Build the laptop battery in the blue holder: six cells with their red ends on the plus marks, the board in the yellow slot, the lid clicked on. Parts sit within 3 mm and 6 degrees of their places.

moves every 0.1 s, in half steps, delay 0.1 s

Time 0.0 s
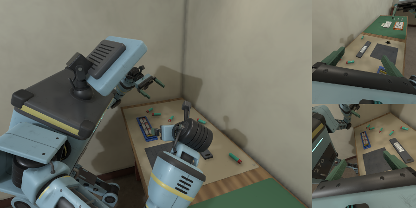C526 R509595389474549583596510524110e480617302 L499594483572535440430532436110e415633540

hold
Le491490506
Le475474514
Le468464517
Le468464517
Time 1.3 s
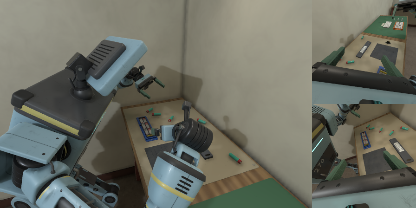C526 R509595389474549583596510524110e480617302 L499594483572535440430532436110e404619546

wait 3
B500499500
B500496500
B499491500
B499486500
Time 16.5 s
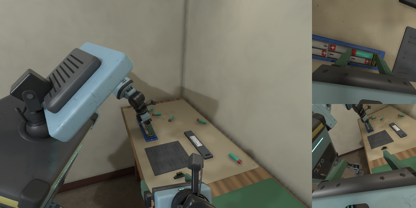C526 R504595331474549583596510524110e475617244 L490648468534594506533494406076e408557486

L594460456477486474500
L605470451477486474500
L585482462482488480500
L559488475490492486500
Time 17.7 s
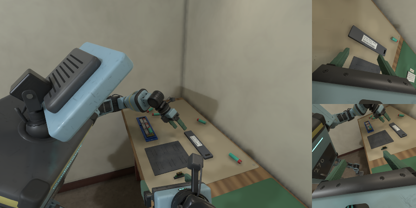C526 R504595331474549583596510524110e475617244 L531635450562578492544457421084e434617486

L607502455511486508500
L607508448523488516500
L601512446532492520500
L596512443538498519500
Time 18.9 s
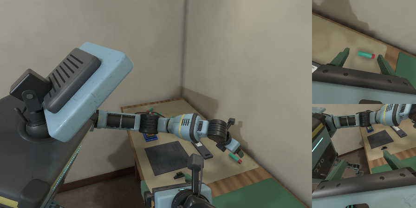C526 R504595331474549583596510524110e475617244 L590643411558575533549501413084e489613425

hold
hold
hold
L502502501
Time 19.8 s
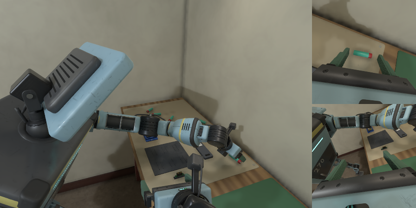C526 R504595331474549583596510524110e475617244 L591645409560573532547500412084e489614423

L503530502498500499495
L503532502
L503524502500500500494
L503512502500500500500
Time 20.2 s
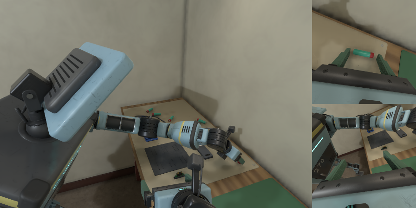C526 R504595331474549583596510524110e475617244 L592651410561573532547499412079e488616423

L503504500500500500482
hold
hold
hold
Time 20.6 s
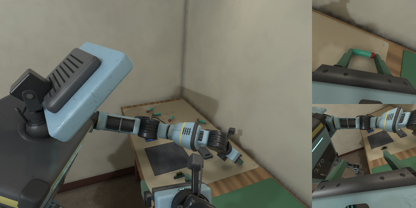C526 R504595331474549583596510524110e475617244 L592652410560573532547499412064e488617422

L500496500
L500490500
L497474500
L492452504
L479440512499502502500
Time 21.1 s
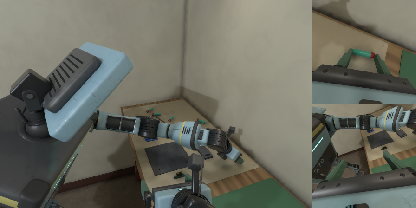C526 R504595331474549583596510524110e475617244 L592651410560573532547499412064e488616423

L450448526497502505500
L426464539497502508500
L409480549496504509500
L398496555495504511500
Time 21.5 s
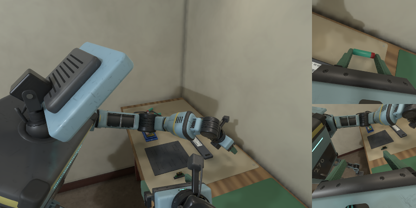C526 R504595331474549583596510524110e475617244 L583639415559575530546499411064e485616436

L390504559495504511500
L387504560495506514500
L387504560495506514500
L388504558495504514500
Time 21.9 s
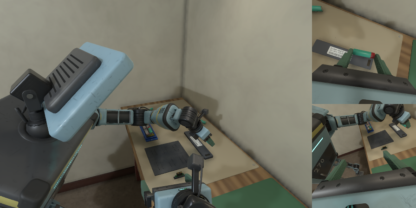C526 R504595331474549583596510524110e475617244 L559638427554580524542499409064e472621457

L388504558495504514500
L387502560496504512500
L387504560495504511500
L388504558494504513500
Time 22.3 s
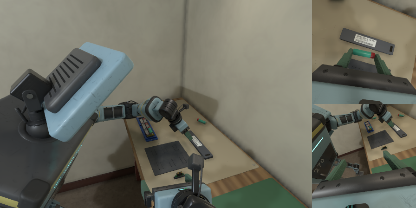C526 R504595331474549583596510524110e475617244 L535638440548585520539500408064e453619475

L392502556495504514500
L397502552496504512500
L404502550495504511500
L409502546495504511500
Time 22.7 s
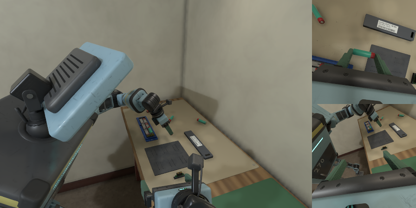C526 R504595331474549583596510524110e475617244 L512639452542589516536500407064e430605490

L412500546496504509500e397362504
L411504547496504509500e399382488
L409510549496504509500e405400475
L430520537497502508500
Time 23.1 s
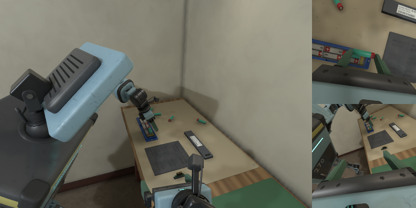C526 R504595331474549583596511524110e475617244 L493640462536592512533499406064e406576492

L459528520499502504500
L483522510
L495510504
hold
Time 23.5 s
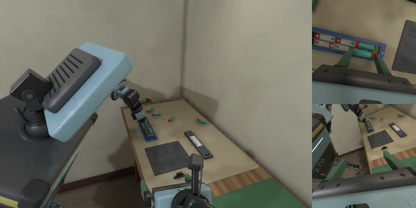C526 R504595331474549583596510524110e475617244 L482644467533594511531500405064e397566489

hold
hold
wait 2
L501510498496500509500
L504518498493500517500
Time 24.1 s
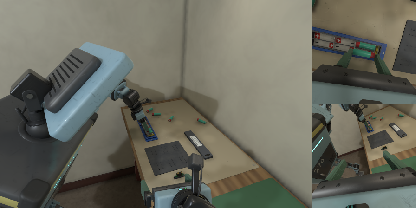C526 R504595331474549583596510524110e475617244 L482645468532594510531500405064e397566489

L504520498
L503516500
L497514500
L498514499
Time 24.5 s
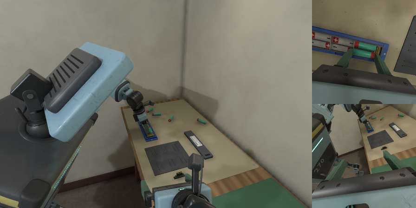C526 R504595331474549583596510524110e475617244 L483649467526596508531499405064e401570490

L500516500
L500518500
L500514500
hold
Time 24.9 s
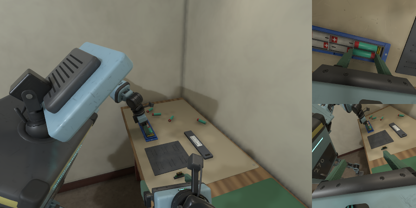C526 R504595331474549583596510524110e475617244 L483651467526596508531499405064e402570490

hold
L500506500
L500502500500500503510
L500502500500500503506
L500500500
hold
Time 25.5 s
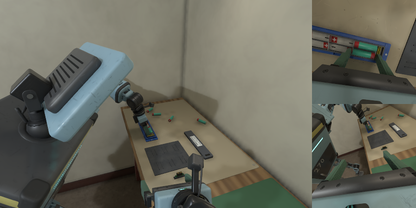C526 R504595331474549583596510524110e475617244 L483651467525596508531500405070e402570491

L500496500
L500480500
L506462502498498499514
L538460509501494496500
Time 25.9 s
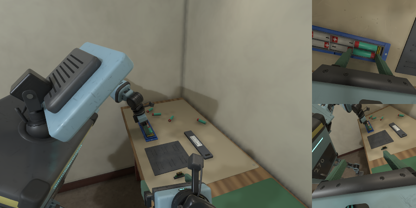C526 R504595331474549583596510524110e475617244 L482649467525596508531500405070e402570490

L571468521504490491500
L600482529506488487500
L613492533506486485500
L618498534506484485500
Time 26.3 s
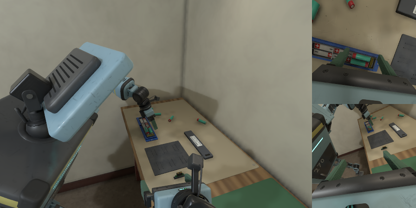C526 R504595331474549583596510524110e475617244 L496642471530595512537500407084e409577492

L621498533509482484500
L622498535509482484500e597608477
L622498535510482485500e597584466
L621496533511484484500
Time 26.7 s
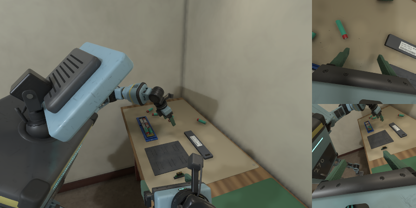C526 R504595331474549583596510524110e475617244 L518641478537591519547499412084e428602491

L620498535511484484500
L620498535513484485500
L620498535513484485500
L612500532512484486500
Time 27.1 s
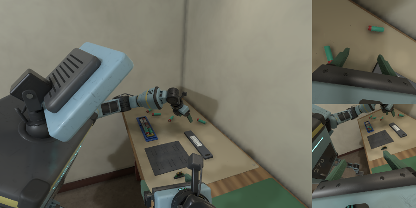C526 R504595331474549583596510524110e475617244 L547641486544584532559499420084e449613480

L600506531512486486500
L574516523510490490500
L546524515507494493500
L523516509
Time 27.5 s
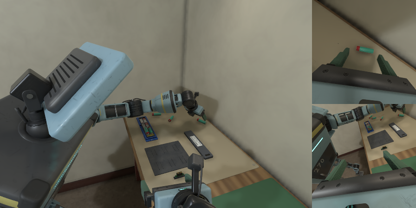C526 R504595331474549583596510524110e475617244 L567643492546579541567500426084e467614467

hold
hold
hold
hold
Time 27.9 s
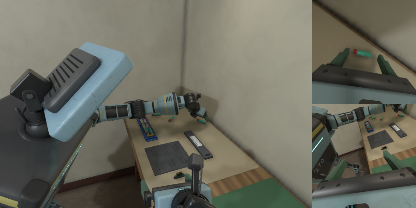C526 R504595331474549583596510524110e475617244 L571646493547577543568500427084e469614464

L502514504
L501528506500500497495
L501532506
L504526505500500500491
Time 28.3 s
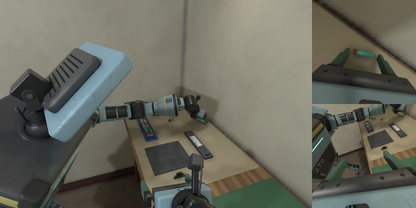C526 R504595331474549583596510524110e475617244 L571650494548576543568499427079e468615464

L503516502
L503506500500500500482
hold
hold
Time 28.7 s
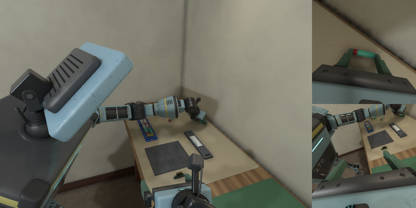C526 R504595331474549583596510524110e475617244 L572652495547577543568499427064e469616463

hold
L500498500
L499492502
L497480500
L494460501
L483442500499502502500
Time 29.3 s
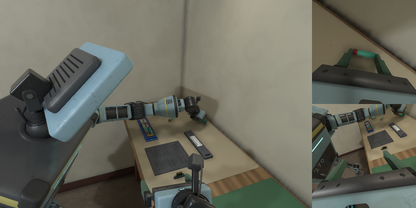C526 R504595331474549583596510524110e475617244 L571651495547577543568499427064e469616464

L446442504497508505500
L407456508493512507500
L385480510490514510500
L379496508492516511500
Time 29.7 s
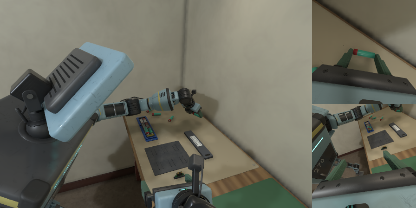C526 R504595331474549583596511524110e475617244 L560639495548579539564499424064e459613474

L378502507492516511500
L377504509491516513500
L375504510491516513500
L374502509491516513500
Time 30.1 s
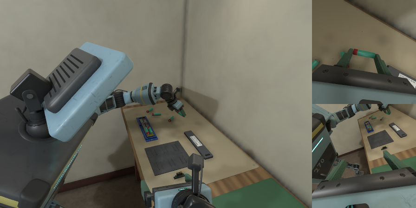C526 R504595331474549583596510524110e475617244 L534639497545584529555500416064e434606489

L375502508491516513500e389358515
L375502507492516514500e399362495
L374502509492516514500e405380479
L375502510494516513500e413404471
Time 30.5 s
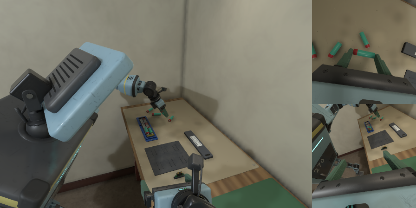C526 R504595331474549583596510524110e475617244 L507639499540589520544500410064e409578493

L383506511495514511500
L395510510493512510500
L427522507494510508500
L459530503498506506500
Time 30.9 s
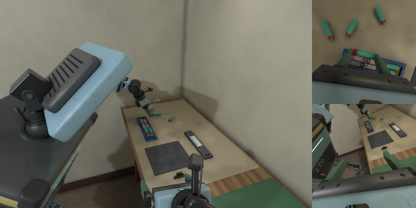C526 R504595331474549583596510524110e475617244 L482640501535593512534500406064e392561486

L482522502
L494508501
hold
hold
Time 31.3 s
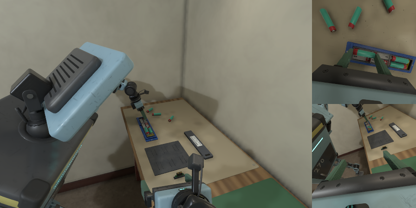C526 R504595331474549583596510524110e475617244 L477645501532594511532500405064e390560485

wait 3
L500508503
L500516503
L502518501500502500500
L500516500
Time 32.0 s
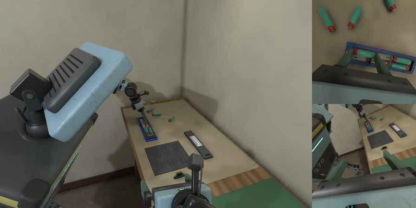C526 R504595331474549583596510524110e475617244 L477647502532594511531500405064e390561486

L499516502
L500514500
L500516500
L498520499
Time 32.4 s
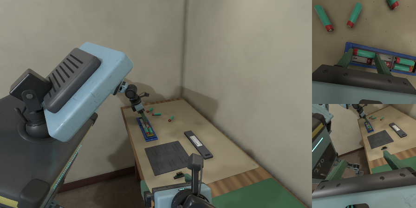C526 R504595331474549583596510524110e475617244 L477649502533594511531500405064e391562486

L498516499
hold
L498512499499500502500
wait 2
L498506499
L500502500499500502510
L500500500499500502506
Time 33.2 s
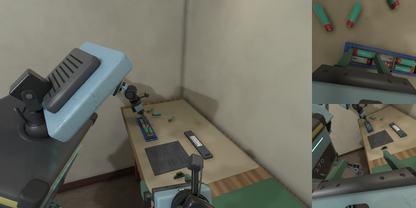C526 R504595331474549583596510524110e475617244 L477650502534594511531500405064e392562486

hold
hold
L500496500
L500476500
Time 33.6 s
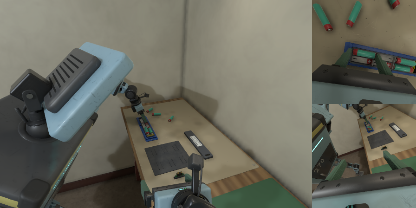C526 R504595331474549583596510524110e475617244 L477650502533594511531500405070e392562486

L499456502498494499514
L503458507495474497500
L506470512492452494500
L507484517490436493500
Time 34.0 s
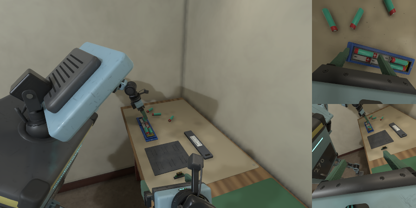C526 R504595331474549583596510524110e475617244 L477643502533594512539498408084e390560485

L506494519487428491500
L506500519488426489500e510500502
L508500520489426488500
L508500520490426486500
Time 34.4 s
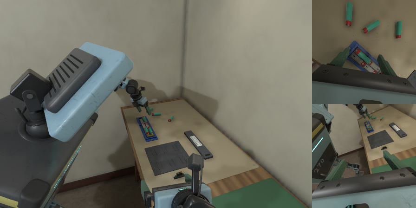C526 R504595331474549583596510524110e475617244 L479641506531593520578487439084e392558485

L506500519490426486500
L506500519490424486500
L506500519492424484500
L506500519493426483500
